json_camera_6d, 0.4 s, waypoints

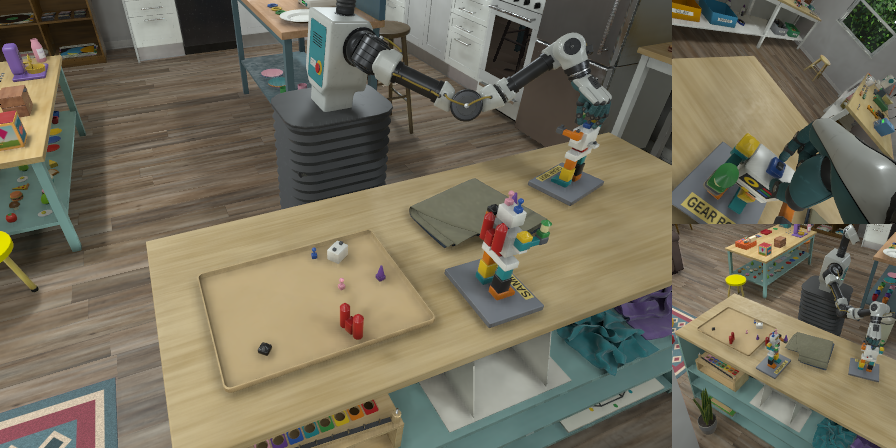R 731 -294 1355, 2 79 61, 70 43 -58, 13, tips 14 28 124, 16 68 125, 7 44 65, -10 43 57, -22 41 51. Base. Camera 833, -1 -79 -62
{"arm": {"position": [0.731, -0.294, 1.355], "rotation": [0.718, -0.438, 0.542, 0.696, 0.425, -0.578], "gripper": 0.013, "thumb": [0.014, 0.028, 0.124], "index": [0.016, 0.068, 0.125], "middle": [0.007, 0.044, 0.065], "ring": [-0.010, 0.043, 0.057], "little": [-0.022, 0.041, 0.051]}, "base": [0.000, 0.000, 0.000]}

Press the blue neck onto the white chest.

{"arm": {"position": [0.734, -0.301, 1.351], "rotation": [0.718, -0.438, 0.542, 0.696, 0.425, -0.579], "gripper": 0.014, "thumb": [0.015, 0.025, 0.124], "index": [0.015, 0.067, 0.125], "middle": [0.007, 0.044, 0.073], "ring": [-0.010, 0.041, 0.064], "little": [-0.021, 0.040, 0.058]}, "base": [0.000, 0.000, 0.000]}
